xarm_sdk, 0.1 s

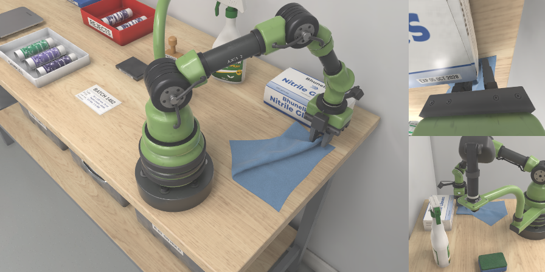R 366 114 923, 0 0 -100, 71 -70 0, 23. Camera 52 -552 1590, 2 71 -70, 100 -3 0
arm.set_servo_cartesian([366.4, 113.8, 923.2, 179.9, 0.1, 45.2])
arm.set_gripper_position(206)

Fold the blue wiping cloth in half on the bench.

arm.set_servo_cartesian([372.9, 107.1, 924.2, 179.9, 0.2, 45.2])
arm.set_gripper_position(251)
